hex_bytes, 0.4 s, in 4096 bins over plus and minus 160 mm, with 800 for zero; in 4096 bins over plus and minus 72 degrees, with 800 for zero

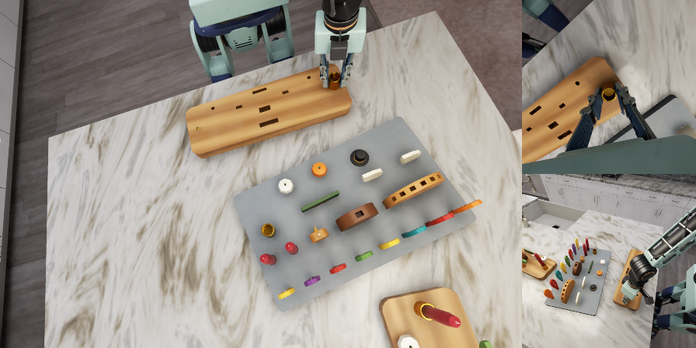R 76 630 451, 0 100 0, 99 0 -11, 29. Camera 700, -17 94 31, 98 17 0

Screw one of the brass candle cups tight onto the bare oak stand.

7FF7FD8028027FDD0BD84
